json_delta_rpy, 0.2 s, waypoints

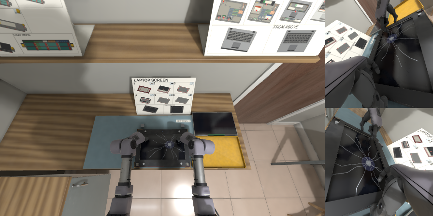R 380 -151 38, 1 -8 -100, 63 77 -6, 39, tips 14 9 116, 24 83 117, 5 44 74, -11 40 66, -27 38 59. L 380 150 38, 1 8 -100, -63 78 6, 40, tips 14 -9 116, 24 -83 117, 5 -44 74, -11 -40 66, -27 -37 60. Base. Head 0 64. Camera 222 0 917, 43 0 -90, 0 -100 0

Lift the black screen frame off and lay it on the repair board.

{"right": {"position": {"x": 1.0, "y": 4.4, "z": 3.0}, "rotation": {"roll": 5.0, "pitch": 0.0, "yaw": -0.5}, "grip": 0.26, "thumb": {"thumb_x": 6.9, "thumb_y": 8.0, "thumb_z": -3.0}, "index": {"index_x": 0.3, "index_y": -0.3, "index_z": 0.1}, "middle": {"middle_x": 0.0, "middle_y": -0.1, "middle_z": -0.8}, "ring": {"ring_x": -0.2, "ring_y": 0.3, "ring_z": -0.2}, "little": {"little_x": -0.1, "little_y": 0.0, "little_z": -0.6}}, "left": {"position": {"x": 1.0, "y": -3.4, "z": 3.0}, "rotation": {"roll": -5.0, "pitch": 0.0, "yaw": 1.0}, "grip": 0.25, "thumb": {"thumb_x": 6.9, "thumb_y": -7.8, "thumb_z": -3.9}, "index": {"index_x": 0.3, "index_y": 0.7, "index_z": -0.4}, "middle": {"middle_x": 0.0, "middle_y": -0.1, "middle_z": -0.6}, "ring": {"ring_x": -0.1, "ring_y": 0.0, "ring_z": -0.5}, "little": {"little_x": 0.0, "little_y": 0.0, "little_z": 0.1}}, "base": {"forward": 0.0, "left": -0.1, "turn_left": 0.0}}
